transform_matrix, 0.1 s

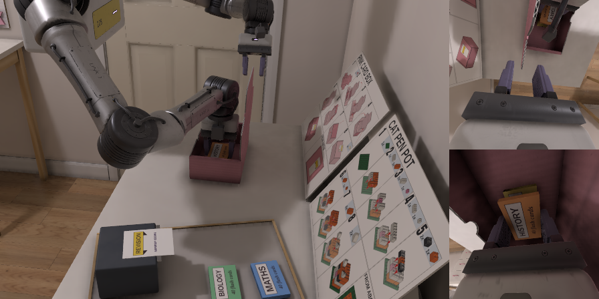R 426 -148 850, 0 0 -100, 100 -3 0, 54. L 498 31 1017, 1 -44 -90, -100 4 -2, 36. Base. Camera 547 -1199 1473, -9 86 -51, 99 12 3
right matrix: 0.031 1.000 -0.001 0.426 1.000 -0.031 -0.001 -0.148 -0.001 -0.001 -1.000 0.850; gripper: 0.054
left matrix: -0.042 -0.999 0.006 0.498 -0.899 0.035 -0.436 0.031 0.436 -0.024 -0.900 1.017; gripper: 0.036
base: 0.000 0.000 0.000

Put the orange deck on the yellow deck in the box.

right matrix: 0.031 1.000 -0.001 0.426 1.000 -0.031 -0.001 -0.148 -0.001 -0.001 -1.000 0.829; gripper: 0.066
left matrix: -0.042 -0.999 0.006 0.498 -0.899 0.035 -0.437 0.031 0.437 -0.024 -0.899 1.017
